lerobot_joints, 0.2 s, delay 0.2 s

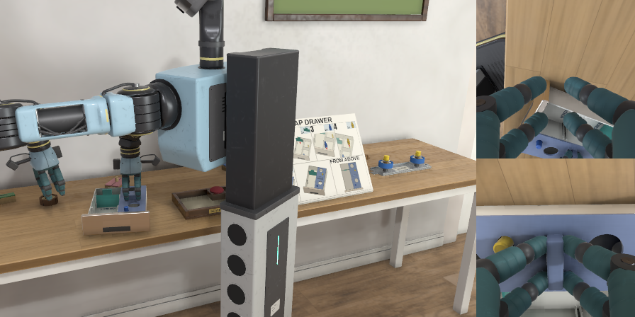R joints 78 19 -103 101 75 -76 -49, 381 -6 67, 0 0 -100, -71 71 1, 7, tips 18 -12 130, 19 11 130, -19 11 130, -19 -12 130. L joints 87 65 -98 112 -87 76 27, 427 241 149, -5 -16 -99, 95 -32 0, 14, tips 18 15 131, 19 -16 131, -19 -15 131, -19 15 131. Torso joints 653. Base. Camera -706 956 669, 55 -78 -32, -81 -58 2
{"right_j1.pos": 78.1, "right_j2.pos": 18.7, "right_j3.pos": -103.2, "right_j4.pos": 101.4, "right_j5.pos": 75.3, "right_j6.pos": -75.6, "right_j7.pos": -49.2, "right_grip.pos": 6, "right_thumb_x.pos": 18.5, "right_thumb_y.pos": -11.8, "right_thumb_z.pos": 129.6, "right_index_x.pos": 18.6, "right_index_y.pos": 11.1, "right_index_z.pos": 130.5, "right_middle_x.pos": -18.6, "right_middle_y.pos": 11.2, "right_middle_z.pos": 130.4, "right_ring_x.pos": -18.6, "right_ring_y.pos": -11.7, "right_ring_z.pos": 130.4, "left_j1.pos": 86.8, "left_j2.pos": 65.4, "left_j3.pos": -97.8, "left_j4.pos": 111.7, "left_j5.pos": -86.8, "left_j6.pos": 75.9, "left_j7.pos": 26.5, "left_grip.pos": 13, "left_thumb_x.pos": 18.4, "left_thumb_y.pos": 14.9, "left_thumb_z.pos": 130.9, "left_index_x.pos": 18.6, "left_index_y.pos": -15.6, "left_index_z.pos": 131.2, "left_middle_x.pos": -18.6, "left_middle_y.pos": -14.8, "left_middle_z.pos": 130.9, "left_ring_x.pos": -18.6, "left_ring_y.pos": 15.2, "left_ring_z.pos": 131.3, "t1.pos": 653.3, "forward.pos": 0.0, "left.pos": 0.0, "turn_left.pos": 0.0}

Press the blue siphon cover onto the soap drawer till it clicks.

{"right_j1.pos": 78.1, "right_j2.pos": 18.8, "right_j3.pos": -103.4, "right_j4.pos": 101.6, "right_j5.pos": 75.0, "right_j6.pos": -75.6, "right_j7.pos": -49.0, "right_grip.pos": 5, "right_thumb_x.pos": 18.5, "right_thumb_y.pos": -14.0, "right_thumb_z.pos": 129.6, "right_index_x.pos": 18.6, "right_index_y.pos": 13.2, "right_index_z.pos": 130.5, "right_middle_x.pos": -18.6, "right_middle_y.pos": 12.9, "right_middle_z.pos": 130.5, "right_ring_x.pos": -18.6, "right_ring_y.pos": -13.8, "right_ring_z.pos": 130.4, "left_j1.pos": 86.9, "left_j2.pos": 65.6, "left_j3.pos": -97.8, "left_j4.pos": 112.0, "left_j5.pos": -86.9, "left_j6.pos": 75.9, "left_j7.pos": 26.7, "left_grip.pos": 13, "left_thumb_x.pos": 18.4, "left_thumb_y.pos": 14.9, "left_thumb_z.pos": 130.8, "left_index_x.pos": 18.6, "left_index_y.pos": -16.1, "left_index_z.pos": 130.8, "left_middle_x.pos": -18.6, "left_middle_y.pos": -14.4, "left_middle_z.pos": 130.7, "left_ring_x.pos": -18.6, "left_ring_y.pos": 14.6, "left_ring_z.pos": 130.9, "t1.pos": 653.7, "forward.pos": -0.1, "left.pos": 0.1, "turn_left.pos": 0.0}
